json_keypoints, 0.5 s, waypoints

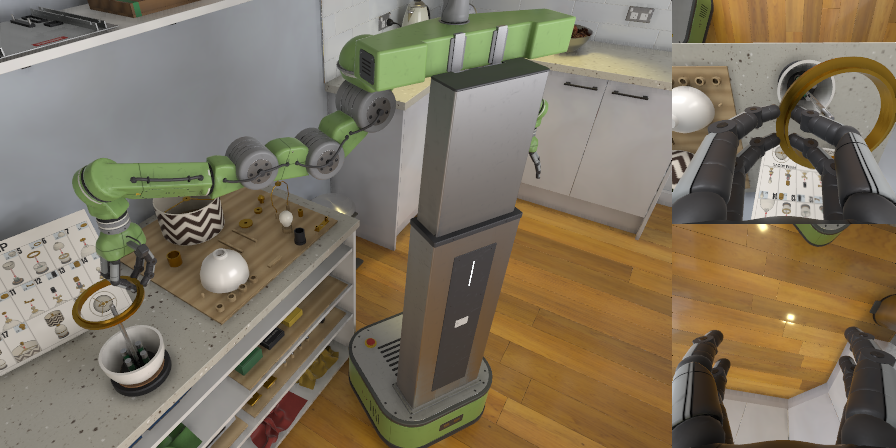R 232 -542 806, 0 0 -100, 71 71 0, 126, tips 18 -74 147, 18 74 147, -18 74 147, -18 -74 147. L -2 817 1022, -2 5 -100, -47 88 5, 8, tips 18 12 146, 18 -12 145, -18 -11 146, -18 12 146. Base. Camera -865 704 1734, 73 -32 -61, -42 -91 -3
{"right": {"points": [232.3, -542.5, 925.9, 180.6, -593.7, 805.8, 283.9, -490.3, 806.1], "thumb": [18.4, -73.8, 146.7], "index": [18.4, 73.7, 146.7], "middle": [-18.4, 73.7, 146.7], "ring": [-18.4, -73.7, 146.7]}, "left": {"points": [0.5, 811.3, 1141.5, -8.4, 828.9, 1022.3, 4.6, 804.5, 1020.9], "thumb": [18.3, 11.8, 145.7], "index": [18.4, -11.8, 145.3], "middle": [-18.4, -11.1, 145.8], "ring": [-18.4, 12.1, 146.3]}, "base": [0.0, 0.0, 0.000]}

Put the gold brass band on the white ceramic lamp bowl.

{"right": {"points": [232.3, -542.1, 926.3, 180.4, -593.3, 806.2, 283.7, -489.9, 806.4], "index": [18.4, 73.6, 146.7], "middle": [-18.4, 73.6, 146.7], "ring": [-18.4, -73.6, 146.7]}, "left": {"points": [0.9, 811.7, 1033.3, -6.5, 827.2, 914.1, 2.9, 809.6, 912.9], "thumb": [18.6, -3.7, 138.2], "index": [17.4, 8.2, 136.2], "middle": [-19.4, 11.0, 135.6], "ring": [-19.4, -12.8, 133.3]}, "base": [0.0, -0.1, 0.000]}
